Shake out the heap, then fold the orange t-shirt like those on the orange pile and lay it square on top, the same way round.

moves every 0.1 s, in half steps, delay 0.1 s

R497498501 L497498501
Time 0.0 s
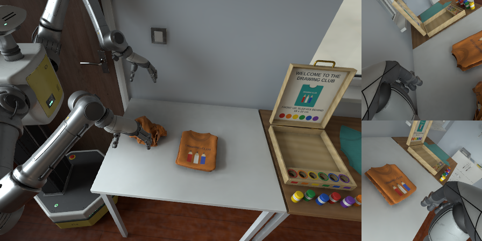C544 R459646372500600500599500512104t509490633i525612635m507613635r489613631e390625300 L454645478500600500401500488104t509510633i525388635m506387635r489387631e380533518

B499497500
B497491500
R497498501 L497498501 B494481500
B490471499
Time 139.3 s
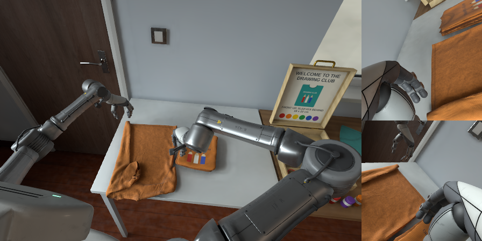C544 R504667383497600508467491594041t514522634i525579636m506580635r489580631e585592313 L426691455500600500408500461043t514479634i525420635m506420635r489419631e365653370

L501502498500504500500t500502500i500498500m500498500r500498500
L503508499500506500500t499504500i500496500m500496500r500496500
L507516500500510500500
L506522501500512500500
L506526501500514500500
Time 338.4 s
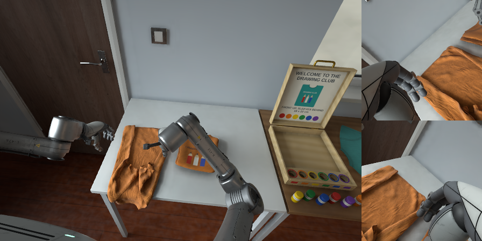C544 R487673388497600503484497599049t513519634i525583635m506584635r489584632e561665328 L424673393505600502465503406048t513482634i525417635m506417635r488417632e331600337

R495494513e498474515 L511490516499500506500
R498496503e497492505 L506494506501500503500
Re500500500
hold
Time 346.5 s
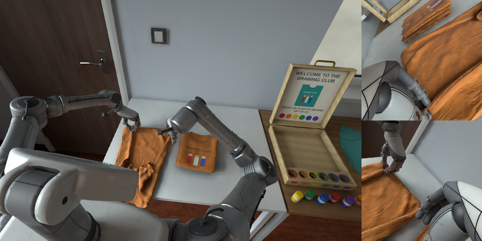C544 R495674404500600500475500597038t514524634i525578636m506578635r489579632e576657348 L437709449496600500400496500004t517460634i525439636m506440636r488443632e366626385

Lt501496500i500506500m500506500
Lt501495500i500506499m500506500
Lt501494499i499506498
Lt501494499i499503499m500503499
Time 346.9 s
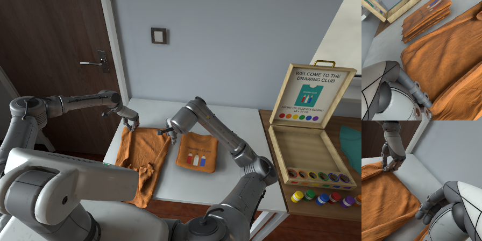C544 R495674404500600500475500597038t514524634i525578636m506578635r489579632e576657348 L436709449496600500400496500000t517458636i526445636m507446637r488448632e365626385

Lt502484495i497509497m500506497
Lt503472489i496515494m499509495
Lt505465483i495520491m499512493
Lt505465483
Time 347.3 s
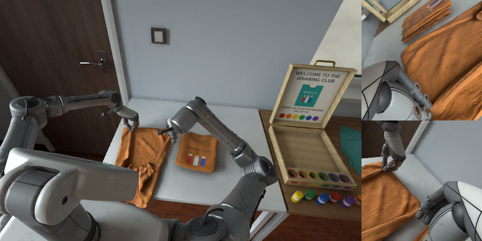C544 R495674404500600500475500597038t514524634i525578636m506578635r489579632e576657348 L436709449496600500400496500000t517456635i526446636m507447636r488449632e366626385

Lt504466484m498512494
Lt504467484i494521490
Lt504467484
Lt504468484
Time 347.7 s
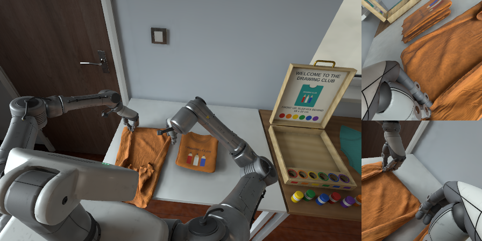C544 R495674404500600500475500597038t514524634i525578636m506578635r489579632e576657348 L436709449496600500400496500000t518454635i527444636m505448636r488449632e365626385

Lt504469485m501510494
Lt504469485i493520491
Lt504469485
Lt504469485
Lt504469484
Lt504469484
L501494498t504469484
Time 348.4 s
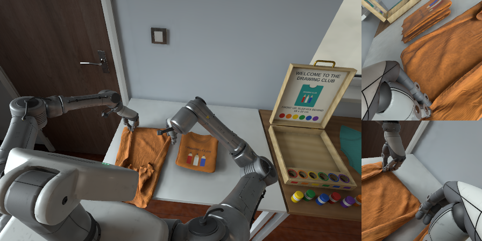C544 R495674404500600500475500597038t514524634i525578636m506578635r489579632e576657348 L436709449496600500400496500000t518453634i525444636m504448636r488449632e365626385

L501488498t504469484
L506480497t504469484e508488502
Re496506500 L514472496t504469485e513484505
L524470495501502498500t504469485e515484506
